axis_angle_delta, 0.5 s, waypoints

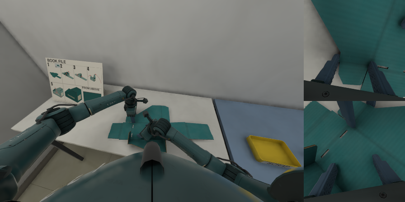R 407 52 18, 36 46 -81, 79 -61 0, 70. L 505 120 17, -5 0 -100, -100 0 5, 57. Base. Head 0 46. Camera 107 -1 578, 70 0 -71, 0 -100 0

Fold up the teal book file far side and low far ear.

right position: 0.0 -0.5 -2.6; rotation: -0.89 0.46 0.00 2.7
left position: -0.7 0.1 1.0; rotation: 0.09 1.00 -0.04 1.3; gripper: 5.6
base: 0.0 0.0 0.0
